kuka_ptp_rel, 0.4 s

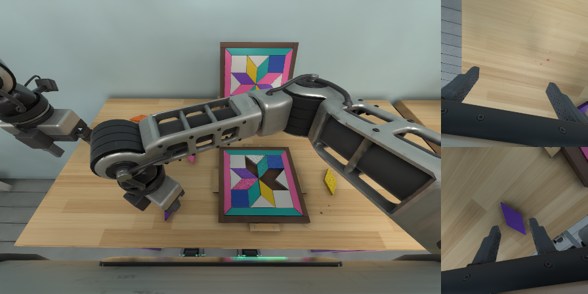R joints 75 -12 -92 103 -104 94 -33, 227 127 906, 0 0 -100, -54 -84 0, 47. L joints 81 85 -84 125 -92 88 39, 330 348 952, 0 0 -100, -1 -100 0, 110. Torso joints 423. Base. Head 0 55. Camera 112 0 1285, 57 0 -82, 0 -100 0

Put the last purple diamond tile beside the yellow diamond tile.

R: PTP_REL {A1 -1.27, A2 0.18, A3 -2.04, A4 -0.82, A5 -1.63, A6 -1.66, A7 -0.51}
